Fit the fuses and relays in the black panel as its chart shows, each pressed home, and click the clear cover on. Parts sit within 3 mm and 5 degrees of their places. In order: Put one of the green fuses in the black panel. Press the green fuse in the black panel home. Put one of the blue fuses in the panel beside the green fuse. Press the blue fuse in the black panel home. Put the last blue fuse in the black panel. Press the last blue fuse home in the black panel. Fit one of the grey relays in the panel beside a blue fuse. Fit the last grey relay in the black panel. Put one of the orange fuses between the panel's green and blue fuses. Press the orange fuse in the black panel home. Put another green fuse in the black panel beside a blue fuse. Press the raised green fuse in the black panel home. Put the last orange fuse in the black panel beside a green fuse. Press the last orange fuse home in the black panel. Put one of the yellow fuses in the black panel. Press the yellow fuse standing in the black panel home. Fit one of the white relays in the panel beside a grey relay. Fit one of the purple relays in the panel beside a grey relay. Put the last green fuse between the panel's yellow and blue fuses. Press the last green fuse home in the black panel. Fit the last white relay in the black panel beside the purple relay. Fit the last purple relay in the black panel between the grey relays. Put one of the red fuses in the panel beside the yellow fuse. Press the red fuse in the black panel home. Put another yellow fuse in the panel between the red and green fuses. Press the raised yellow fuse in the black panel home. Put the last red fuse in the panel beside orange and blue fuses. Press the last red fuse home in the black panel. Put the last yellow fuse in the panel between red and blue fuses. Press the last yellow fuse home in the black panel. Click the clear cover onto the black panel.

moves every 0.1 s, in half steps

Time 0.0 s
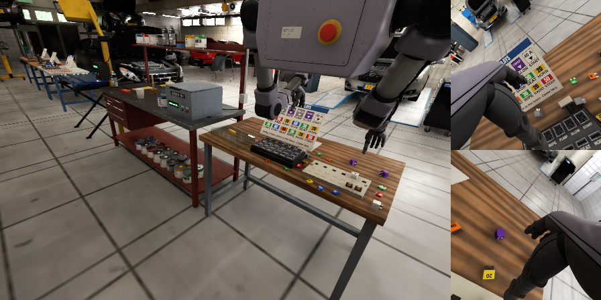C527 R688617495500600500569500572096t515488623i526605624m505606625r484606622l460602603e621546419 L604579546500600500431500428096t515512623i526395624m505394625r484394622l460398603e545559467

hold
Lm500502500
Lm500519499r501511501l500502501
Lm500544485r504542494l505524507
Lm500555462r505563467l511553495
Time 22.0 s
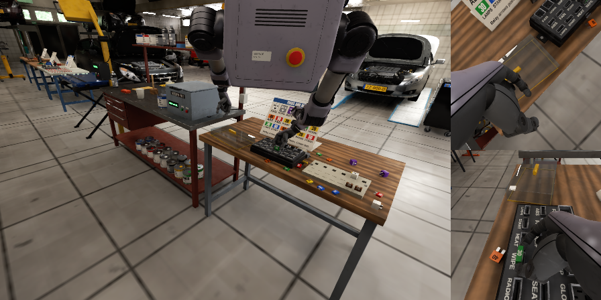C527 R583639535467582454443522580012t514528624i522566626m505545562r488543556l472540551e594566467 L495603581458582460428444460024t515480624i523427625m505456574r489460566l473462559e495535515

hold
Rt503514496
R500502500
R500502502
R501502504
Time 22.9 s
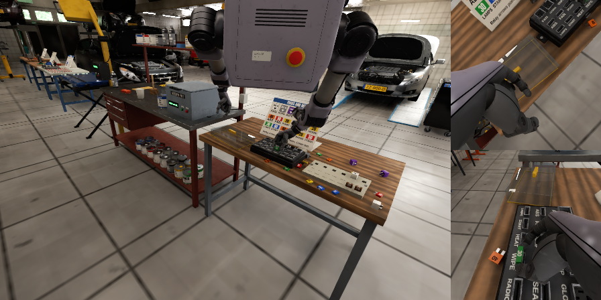C527 R583639535464583457443518580012t512527624i522564625m505545562r488543556l472540551e595566466 L495603581458582460428444460024t515480624i523427625m505456574r489460566l473462559e495535515

R504506497510500510500t505530489i498474489
R503508493510500512500t506531488i498473488
hold
R500504498503500504500t506528490i498474489
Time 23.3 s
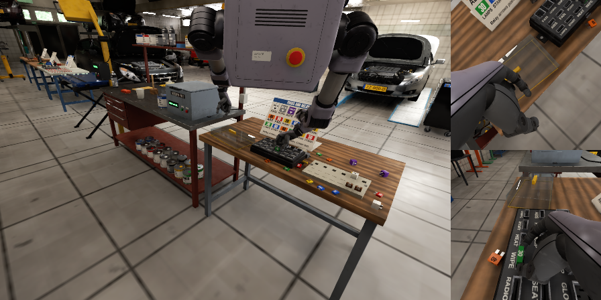C527 R583640535458582461443509581011t512528624i522564625m505545562r488543556l472540551e598567464 L495603581459582460428444460024t515480624i523427625m505456574r489460566l473462559e495535515

hold
Rt506526491i498476490
Rt506524492i498478492
R495506497t505523492i498479492
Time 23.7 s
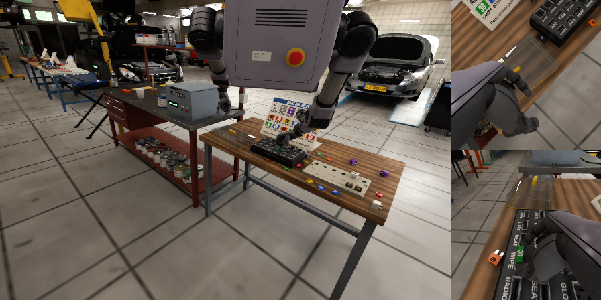C527 R583640535458582462442508581012t512528624i522564625m505545562r488543556l472540551e598567464 L495603581458582460428444460024t515480624i523427625m505456574r489460566l473462559e495535515

R493508495t505523493
R493510493i498480492
R495512495
hold
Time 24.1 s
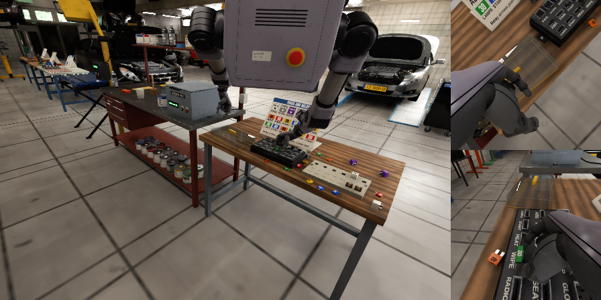C527 R583641535458582462442508581012t513527624i522564625m505545562r488543556l472540551e598567464 L495603581458582460428444460024t515480624i523427625m505456574r489460566l473462559e495535515

Rt505525492i498478492
Rt505529490i498477491
Rt505529489i498476490
Rt504522493i499482493
R495508495t501507498i499494498
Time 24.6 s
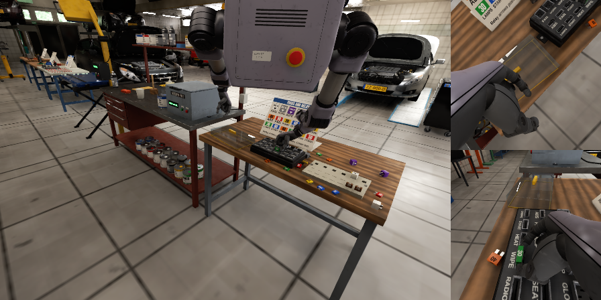C527 R583641535458582462442508581012t513527624i522564625m505545562r488543556l472540551e598567464 L495603581458582460428444460024t515480624i523427625m505456574r489460566l473462559e495535515

R495506495t500499500i500501500
R495502495
R497496496t501500500i500501500
R500474500t501499500
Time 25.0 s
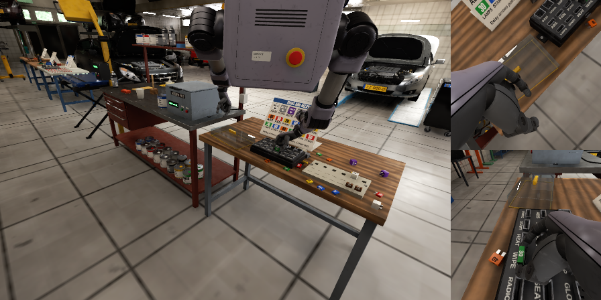C527 R583640534458582462442508581015t513525624i522566625m505545562r488543556l472540551e598568464 L495603581458582460428444460024t515480624i523427625m505456574r489460566l473462559e495535515

R500458500t501497500i500502500
R500468500t500496500i500504500
Rt500497500i500503500m500499503r500499503l500499502
Rt501499500i500502500m500498507r500499505l501498505
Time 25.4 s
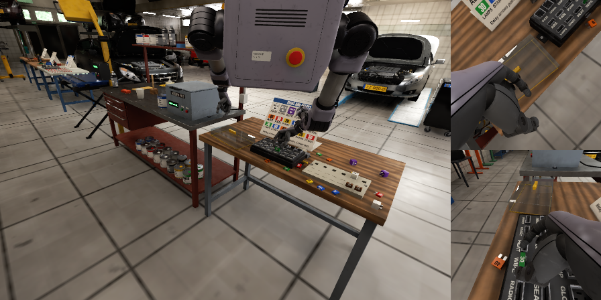C527 R583635534458582462442508581020t513522624i522570625m505544564r488542557l472540552e597569461 L495603581458582460428444460024t515480624i523427625m505456574r489460566l473462559e495535515

Rm500499508r500499505l501498506
Rt502502500m500500509r500498508l500498507
R500500500502500498500t501505500i499496500
R500498500505502493500t500508500i499492500m500500503
